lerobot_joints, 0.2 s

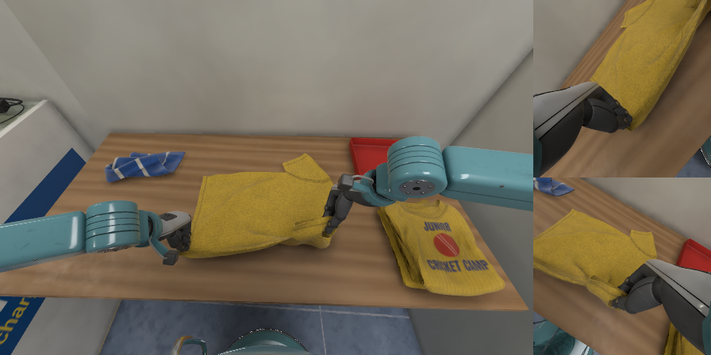R joints 81 55 -89 130 67 -70 86, 363 -137 146, -40 30 -86, 91 0 -42, 0, tips 15 39 125, 22 50 125, 4 46 125. L joints 54 61 -79 135 35 -74 65, 346 205 67, -21 5 -98, -95 21 22, 0, tips 14 -46 124, 22 -48 125, 4 -46 124. Torso joints 329. Base. Head 0 50. Camera 138 0 580, 64 0 -77, 0 -100 0
{"right_j1.pos": 81.3, "right_j2.pos": 55.4, "right_j3.pos": -89.5, "right_j4.pos": 130.2, "right_j5.pos": 66.6, "right_j6.pos": -69.6, "right_j7.pos": 86.3, "right_grip.pos": 0, "right_thumb_x.pos": 14.6, "right_thumb_y.pos": 39.1, "right_thumb_z.pos": 124.7, "right_index_x.pos": 21.6, "right_index_y.pos": 49.6, "right_index_z.pos": 125.4, "right_middle_x.pos": 4.0, "right_middle_y.pos": 45.8, "right_middle_z.pos": 125.0, "left_j1.pos": 54.2, "left_j2.pos": 61.2, "left_j3.pos": -79.3, "left_j4.pos": 135.3, "left_j5.pos": 35.2, "left_j6.pos": -74.0, "left_j7.pos": 64.9, "left_grip.pos": 0, "left_thumb_x.pos": 13.8, "left_thumb_y.pos": -46.0, "left_thumb_z.pos": 123.6, "left_index_x.pos": 21.8, "left_index_y.pos": -48.3, "left_index_z.pos": 125.1, "left_middle_x.pos": 4.4, "left_middle_y.pos": -45.6, "left_middle_z.pos": 124.0, "t1.pos": 328.6, "forward.pos": 0.0, "left.pos": 0.0, "turn_left.pos": 0.0, "pan.pos": 0.0, "tilt.pos": 50.0}

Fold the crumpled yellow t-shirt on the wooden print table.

{"right_j1.pos": 82.6, "right_j2.pos": 52.5, "right_j3.pos": -89.5, "right_j4.pos": 124.3, "right_j5.pos": 70.2, "right_j6.pos": -70.3, "right_j7.pos": 82.3, "right_grip.pos": 0, "right_thumb_x.pos": 20.2, "right_thumb_y.pos": 75.5, "right_thumb_z.pos": 104.5, "right_index_x.pos": 18.0, "right_index_y.pos": 23.8, "right_index_z.pos": 111.2, "right_middle_x.pos": 5.8, "right_middle_y.pos": 35.1, "right_middle_z.pos": 118.2, "left_j1.pos": 54.6, "left_j2.pos": 60.5, "left_j3.pos": -78.8, "left_j4.pos": 133.9, "left_j5.pos": 35.4, "left_j6.pos": -74.1, "left_j7.pos": 64.9, "left_grip.pos": 0, "left_thumb_x.pos": 20.0, "left_thumb_y.pos": -78.4, "left_thumb_z.pos": 105.6, "left_index_x.pos": 17.8, "left_index_y.pos": -24.8, "left_index_z.pos": 112.1, "left_middle_x.pos": 5.1, "left_middle_y.pos": -36.8, "left_middle_z.pos": 118.6, "t1.pos": 328.5, "forward.pos": 0.0, "left.pos": 0.0, "turn_left.pos": 0.0, "pan.pos": 0.0, "tilt.pos": 50.0}
